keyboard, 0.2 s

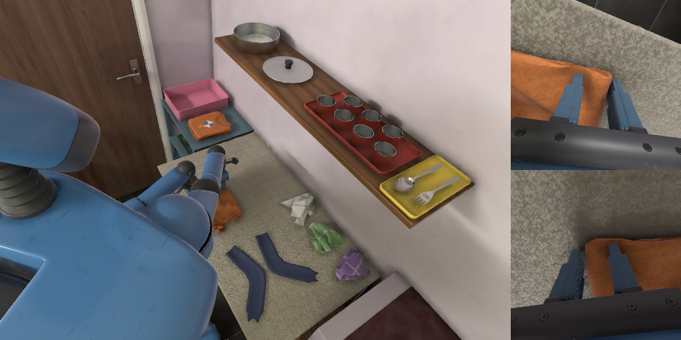R -90 1124 889, 4 100 4, 64 0 -76, 34. L -199 1125 796, 6 100 5, -65 0 76, 33. Base. Camera 1147, 5 75 66, 100 -7 0

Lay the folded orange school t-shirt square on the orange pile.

R> d1 s2 x24 L> d2 s2 x23
